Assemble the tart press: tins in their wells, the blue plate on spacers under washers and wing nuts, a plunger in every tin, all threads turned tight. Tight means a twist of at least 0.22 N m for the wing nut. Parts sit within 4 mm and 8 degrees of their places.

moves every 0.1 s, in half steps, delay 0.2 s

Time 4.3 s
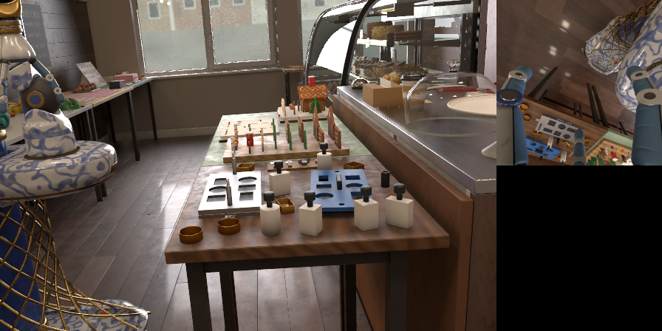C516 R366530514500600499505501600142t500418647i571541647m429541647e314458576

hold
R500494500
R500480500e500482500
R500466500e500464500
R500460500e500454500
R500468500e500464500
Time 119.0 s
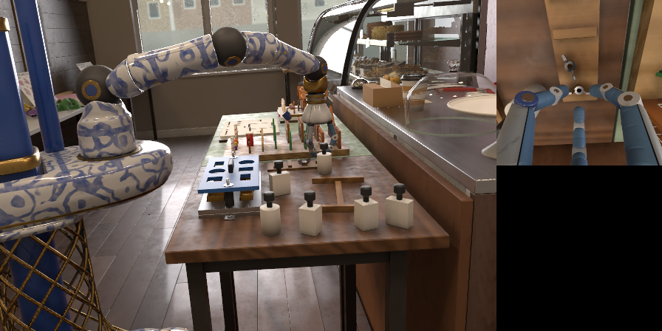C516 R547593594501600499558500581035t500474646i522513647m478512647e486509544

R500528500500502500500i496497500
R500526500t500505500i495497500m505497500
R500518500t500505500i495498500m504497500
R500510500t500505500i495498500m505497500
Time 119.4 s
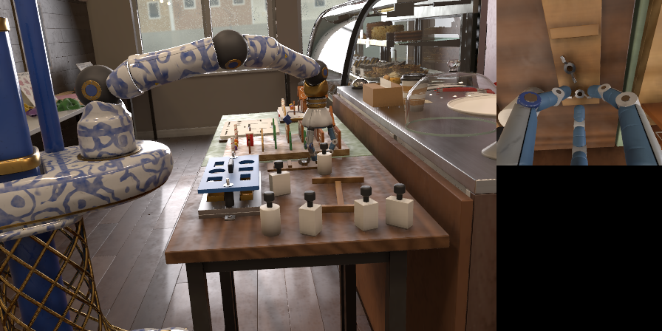C516 R547597594501600499559501580028t500478646i519511647m482511647e486512545

Rt500505500i495497500m505497500
Rt500505500i495497500m505497500
Rt500499500i495497500m500500499
Rt500499500i494497499m500500499
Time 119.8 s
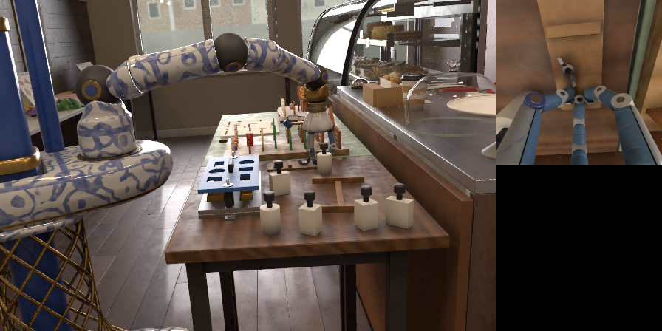C516 R547599594501600499560500580017t500484647i515508647m486508647e486513545

Rt500502499i497499498m503498498
Rt500507498i493497496m509495497
R498498499t500510496i490495494m513493494
R494478499t500508497i491495495m512493495
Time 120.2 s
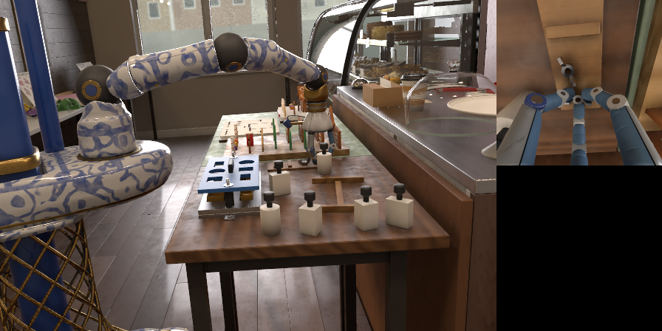C516 R547599594501600499560500580015t500484647i511506647m485508647e486513545

R483456494500498500500t500508496i491495495m512493494
R457440483500494500500
R430436471500490500500i490495495m512492494e473410439
R411440463500490500500t500509496i489494494m513491493
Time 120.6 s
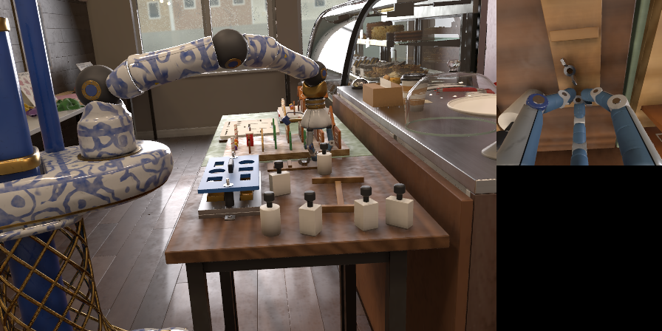C516 R546595593501600499559500581012t500486647i510506646m487508647e486509543

R403448462500488500500t500510495i488493493m514490492
R401456461501488503500
R399460460500488504500
R397466459498488504500
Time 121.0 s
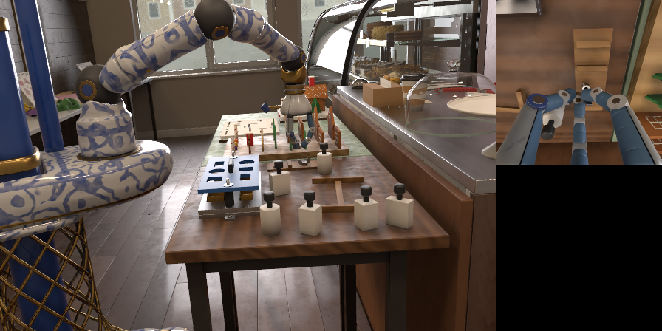C516 R529583587503600499553499585011t500486646i510506646m487508647e479491530

R396470458499488502500
R396474458501488503500
R396480458501488503500e433444464
R401492461501490503500
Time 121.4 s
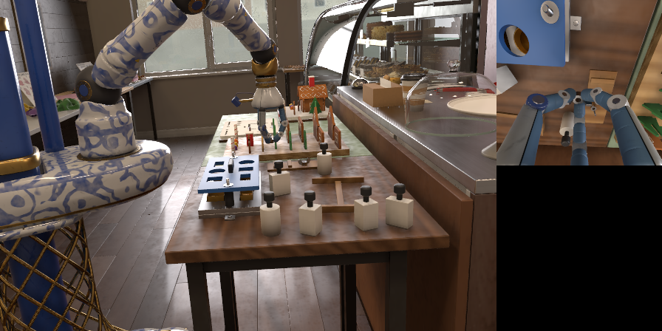C516 R511577580502600499547500588011t500486646i510506646m487508647e467476519

R412502466499490502500
R438514475
R465522484500496504500
R485518495i489494494m514490491
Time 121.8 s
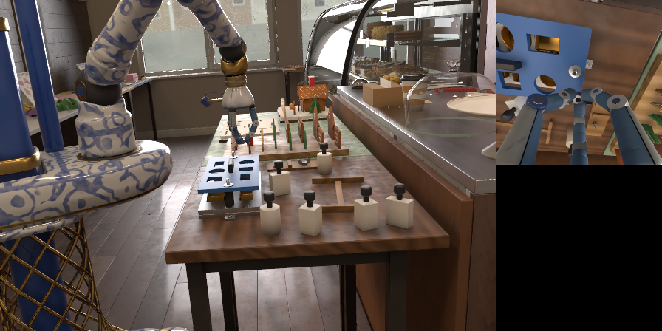C516 R488574571503600500539499592011t500486646i510506646m487508647e454466512

R496508498
R500502500
R500500500
hold
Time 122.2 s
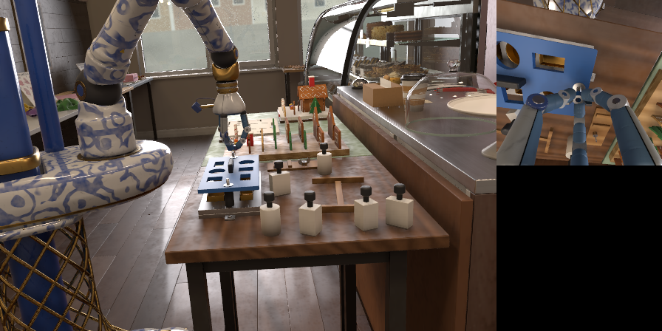C516 R483577569501600500537500593011t500486646i510506646m488508647e453466511

hold
R499502502498488499500
R499506502499478497500
R499508502499482497500
R500508500
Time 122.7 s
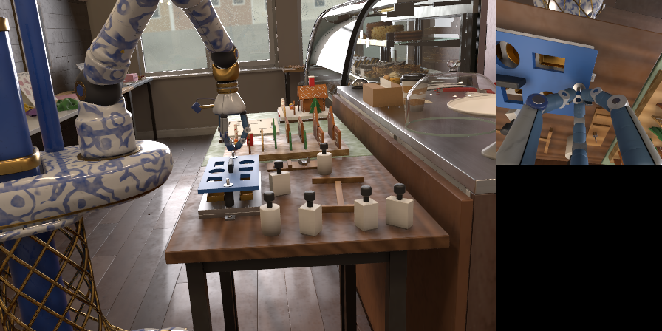C516 R483577569501600500534500594011t500486646i510505646m488508647e454466511

R500508500
R500506500
R500504500
R500504500
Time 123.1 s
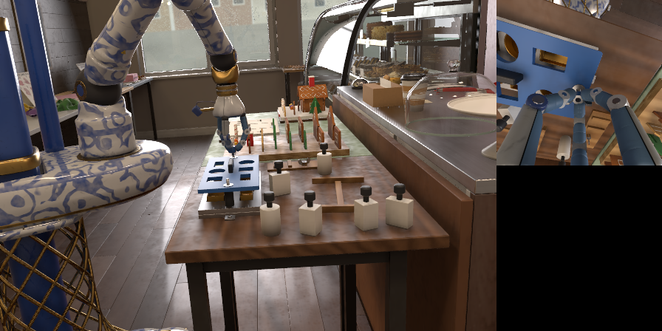C516 R483579570502600499527500596011t500486646i510505646m488508647e455467511

hold
hold
hold
R500504500t501511495i490495495m514489491
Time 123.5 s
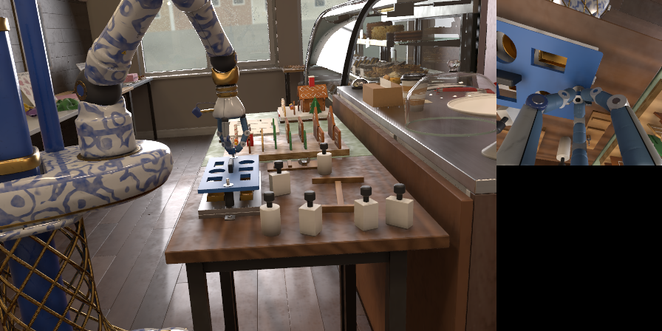C516 R483580570502600499527500596011t500486647i510505646m488508647e455467512

R500506500
R500508500
R500508500500504500500
R499506502500532500500
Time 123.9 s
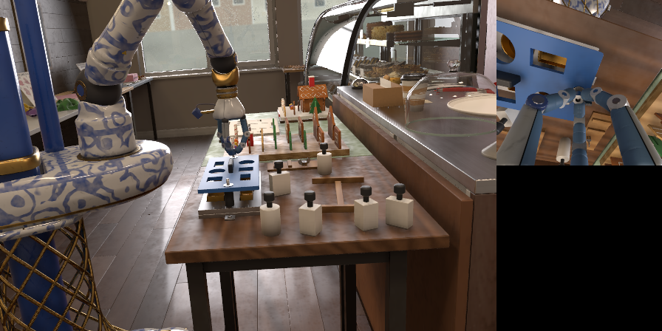C516 R483581570502600499527500596011t500486647i511505646m488507647e456468512

R501502503500562500500
R502502501499578502500
R502502501499582502500
R502502501500582500500
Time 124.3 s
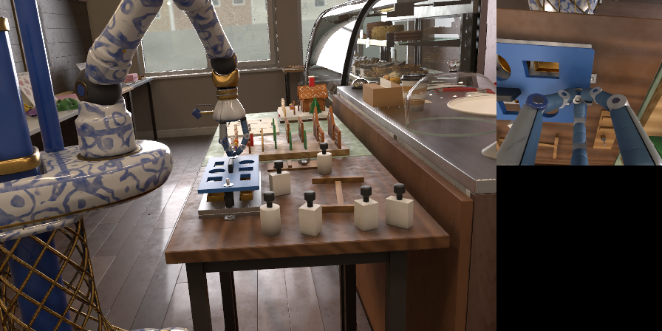C516 R483582570502600499553500585011t500486647i511505646m488508647e456466514

R502500501500576500500
R502498501500550500500
R502494501
R501494503500504500500
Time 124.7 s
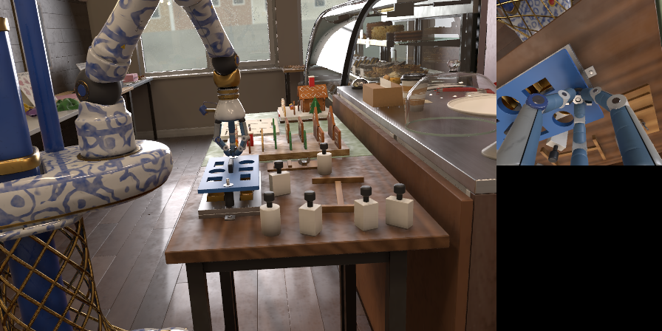C516 R483582570500600498589500545011t500485647i511505646m488508647e454463520

hold
Rt501512494m513489491
hold
R500496500t501509496i492497496m510491494
